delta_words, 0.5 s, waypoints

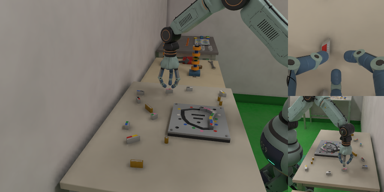R 130 428 1124, 2 100 -1, -26 -1 -97, 29, tips 0 -22 146, 20 12 146, -20 12 147. Base. Camera 484, 0 40 92, 100 0 0

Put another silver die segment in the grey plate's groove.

R left 8 down 5 away 21 cw 3 close 1t500500500i500500500m500500499 B500500500
